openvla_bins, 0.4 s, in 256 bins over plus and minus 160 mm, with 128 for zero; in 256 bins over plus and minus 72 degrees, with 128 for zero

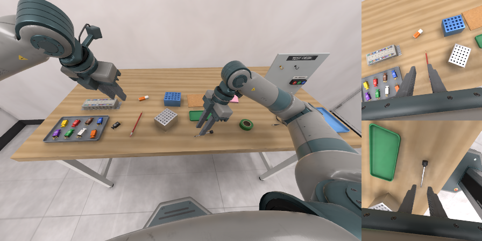R 91 39 543, -30 69 67, 26 73 -63, 32. L -246 -96 471, -1 27 96, 99 15 -3, 34. Camera 492, 0 -65 -76

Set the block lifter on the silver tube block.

128 142 146 129 127 127 63 128 128 128 128 128 128 68
